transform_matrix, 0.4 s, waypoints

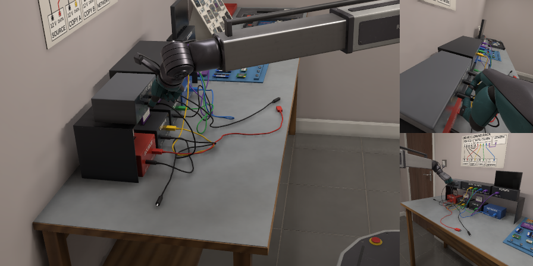R 771 419 190, 47 12 -87, 20 -98 -2, 0, tips 16 38 104, 19 58 105, 7 32 69, -8 29 63, -17 31 56. Base. Camera 94 1558 777, 38 -80 -46, -91 -41 -4
matrix: 0.858 0.198 0.473 0.771 0.161 -0.980 0.117 0.419 0.487 -0.025 -0.873 0.190; gripper: 0.000; thumb: 0.016 0.038 0.104; index: 0.019 0.058 0.105; middle: 0.007 0.032 0.069; ring: -0.008 0.029 0.063; little: -0.017 0.031 0.056
base: 0.000 0.000 0.000

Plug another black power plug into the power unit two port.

matrix: 0.858 0.201 0.473 0.777 0.164 -0.979 0.118 0.421 0.487 -0.024 -0.873 0.187; thumb: 0.021 0.058 0.090; index: 0.023 0.039 0.090; ring: -0.008 0.029 0.062; little: -0.017 0.032 0.056
